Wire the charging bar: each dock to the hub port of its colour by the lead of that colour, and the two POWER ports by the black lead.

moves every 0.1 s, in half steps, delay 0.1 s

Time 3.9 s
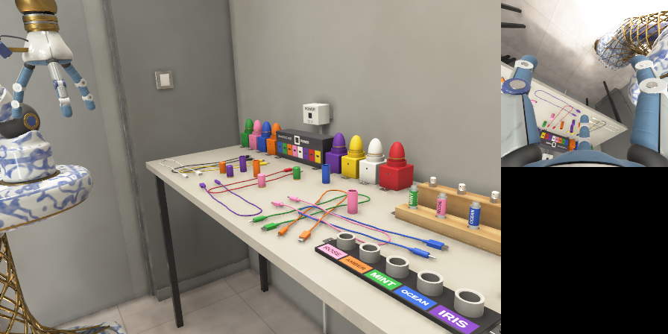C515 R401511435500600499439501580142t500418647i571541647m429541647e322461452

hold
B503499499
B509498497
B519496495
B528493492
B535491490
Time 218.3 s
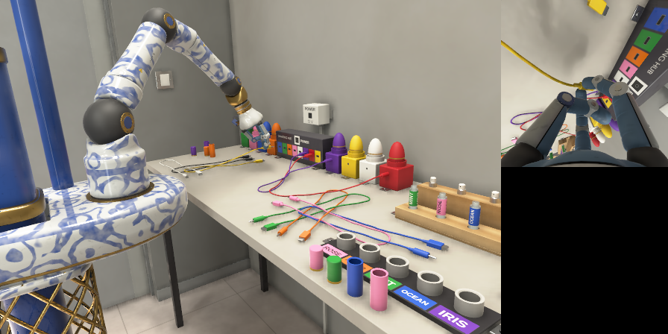C515 R511567570541591510588458521016t500529602i510499644m490499643e442464512

R568506411500488500500
R568506413498486500500
R568508411498486500500
R568508409500486500500
R568510409500486500500
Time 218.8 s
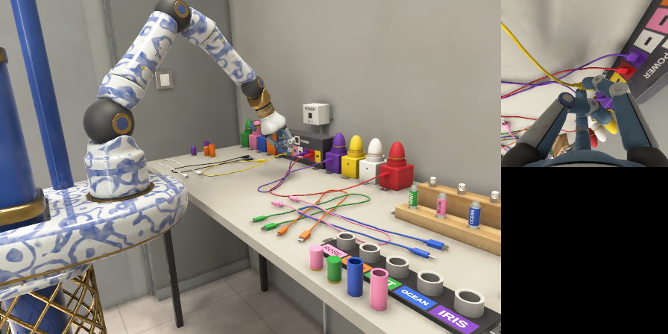C515 R528569549540590514585457531016t500529602i510499644m490499643e453461501

R568512409500488500500
R566516413500488500500
R568518417502488500500
R575524438502490500500
R578528462500492500500
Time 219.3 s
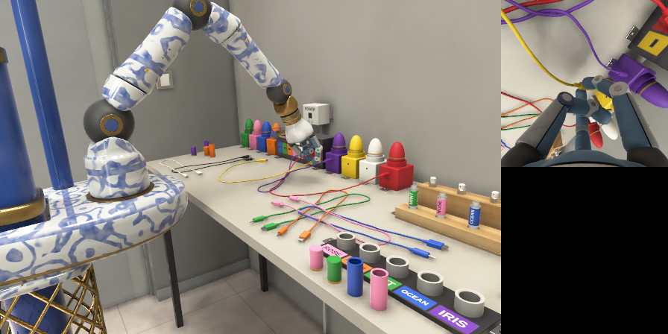C515 R546572526538590519580457541016t500529602i510499644m490499643e469462483

R562522493500494500500
R542510510
R523502513
R514500509
hold
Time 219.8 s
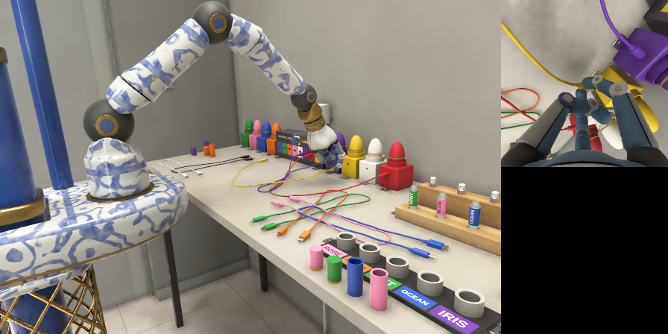C515 R560577523537590521579457544016t500529602i510499644m490499643e480472478

R502500502
hold
R500500500
hold
hold
R512496509498498500500
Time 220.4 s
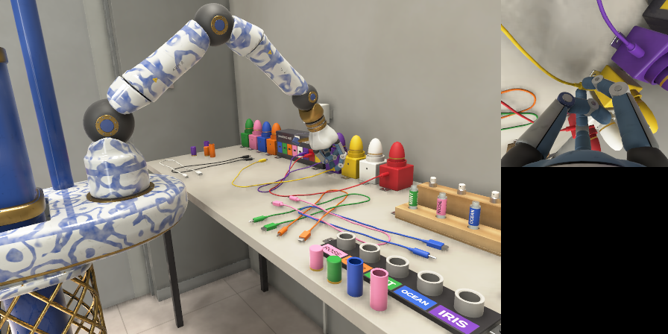C515 R561577524537590521579457544016t500529602i510499644m490499643e480472479

R521492517498496500500
R521494517
R516498511500498500500
R512500507
R512500507
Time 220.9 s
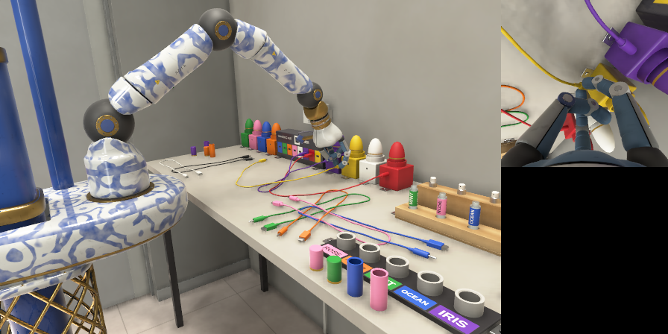C515 R565576527537591521578458546016t500529602i510499644m490499643e483476480

R512500509
R512500509
R514500507
R514500507
hold
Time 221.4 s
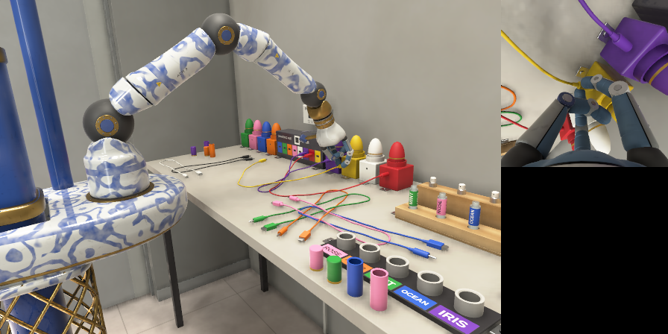C515 R568576528537591521578458546017t500529602i510496643m491497643e484478481

hold
R504500502
R504500502
Ri499503499m500503499
Ri511507499m489507499
hold
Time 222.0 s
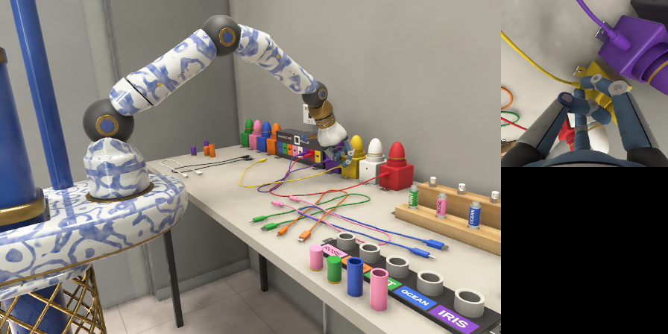C515 R569576529537590521578457546018t500529602i511496642m490496642e484479481

Ri511506498m488506499
Ri506507503m494507503
Ri500506505m500506505
Ri496505505m503505505
Ri495502503m504502503
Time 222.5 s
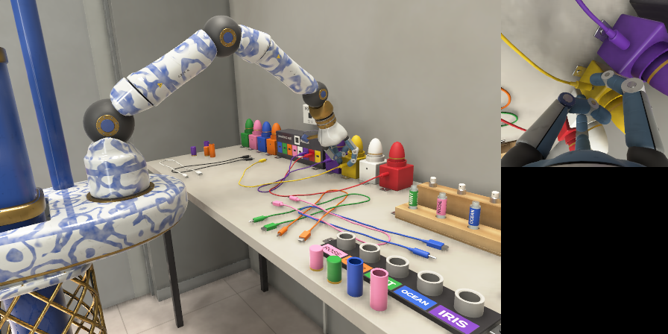C515 R569576529537590521578457546033t500529602i522507643m479507644e484479481

Ri496501501m503501501
hold
hold
R481494489502500496500t500499500m501500500
R463492478504500492500
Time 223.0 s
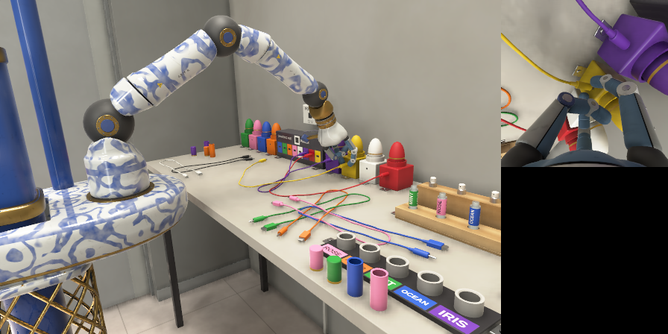C515 R569576529537590521578457546029t500529602i517509646m483509646e483477481

R469500480504500492500t500499499
R486512491
R498514500t500500499
R498506500t500501500
Rt500501501
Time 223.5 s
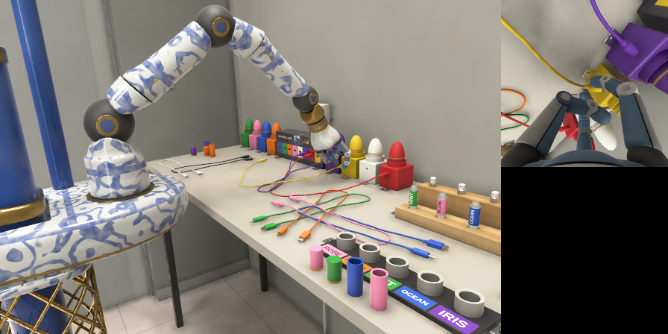C515 R563577526541588524576453545028t500528601i517509646m483509646e481473479

hold
Rt500500501
R500500500
Ri497499501m503499501
Rt500500499i497499500m503499500
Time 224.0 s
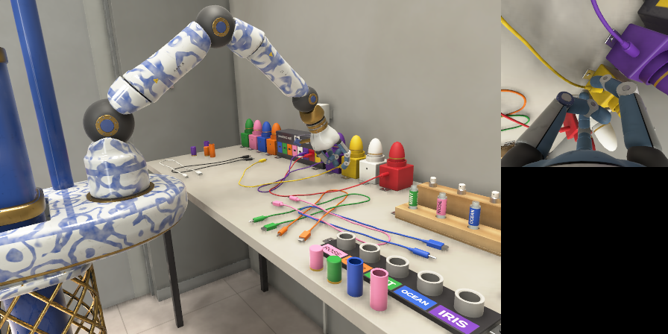C515 R563577526541588524576453545028t500528602i516509647m484509647e481473479

Ri497499500m503499500
Rt500500501i497498500m503499500
Rt500500501m503498500
Ri497498500
Rm503498500
Rt500500499i497498500m503498500
